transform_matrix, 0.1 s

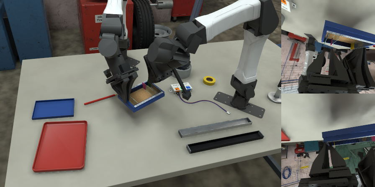R 400 -31 92, 21 65 -73, -95 32 1, 7. L 294 12 131, -22 -72 -66, 97 -25 -5, 17. Camera 960 353 664, -68 -39 -62, -54 84 5
right matrix: -0.234 -0.949 0.213 0.400 -0.688 0.316 0.653 -0.031 -0.687 0.006 -0.727 0.092; gripper: 0.007
left matrix: 0.131 0.967 -0.218 0.294 0.650 -0.250 -0.718 0.012 -0.749 -0.048 -0.661 0.131; gripper: 0.017

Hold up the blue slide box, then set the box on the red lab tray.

right matrix: -0.313 -0.906 0.285 0.408 -0.661 0.423 0.620 -0.038 -0.682 0.006 -0.731 0.089; gripper: 0.000
left matrix: 0.142 0.968 -0.209 0.278 0.640 -0.251 -0.727 0.024 -0.755 -0.030 -0.655 0.149
